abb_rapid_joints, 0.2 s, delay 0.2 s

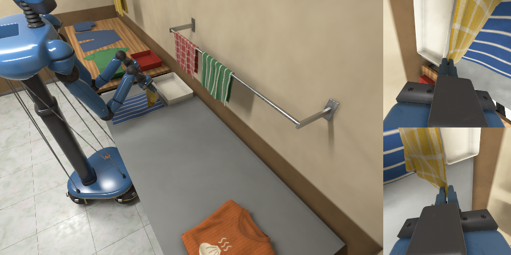R joints -17 12 122 -9 -102 -78, 554 -112 216, 55 0 -83, 83 0 55, 9. L joints -13 12 124 -7 -102 -80, 553 135 216, 55 0 -83, -83 -1 -55, 4. Torso joints 687. Base. Camera 130 -1407 1133, 35 62 -70, 87 -50 -1
T_ROB_R: MoveAbsJ [-16.5,12.5,122.3,-9.2,-102.2,-78.0], vmax, fine, tool0;
T_ROB_R: g_MoveTo 9.0;
T_ROB_L: MoveAbsJ [-12.8,11.6,123.6,-7.1,-102.3,-80.4], vmax, fine, tool0;
T_ROB_L: g_MoveTo 3.8;
Set_torso [686.9];
Set_base [0.0,0.0,0.0];

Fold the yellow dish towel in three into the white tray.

T_ROB_R: MoveAbsJ [-16.6,12.5,122.4,-9.3,-102.3,-78.0], vmax, fine, tool0;
T_ROB_R: g_MoveTo 4.6;
T_ROB_L: MoveAbsJ [-12.8,11.6,123.7,-7.1,-102.3,-80.4], vmax, fine, tool0;
T_ROB_L: g_MoveTo 5.2;
Set_base [0.9,14.8,0.0];
